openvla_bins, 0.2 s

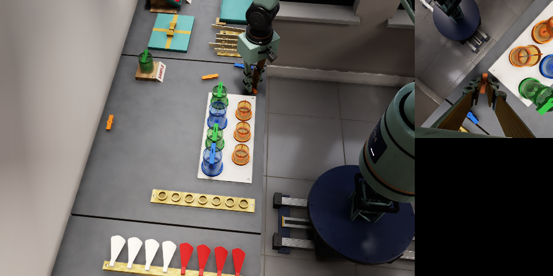R 171 -205 1489, 0 55 83, -88 40 -26, 17. Base. Camera 1979, 0 -55 -84

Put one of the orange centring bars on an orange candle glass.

127 122 117 128 129 129 17 128 128 128
